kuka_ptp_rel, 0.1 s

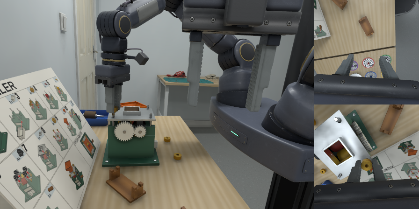R joints -8 54 23 81 -42 64 -104, 520 -22 173, 0 0 -100, 47 89 0, 25. L joints 36 5 27 107 -24 67 -105, 374 331 292, 0 0 -100, -96 27 0, 60. Torso joints 529. Base. Camera 490 553 345, -16 -95 -27, -99 15 6

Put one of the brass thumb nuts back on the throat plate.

R: PTP_REL {A1 -0.01, A2 0.21, A3 -0.09, A4 -0.02, A5 -0.08, A6 -0.18, A7 0.06}
R: GRIP(11.5)
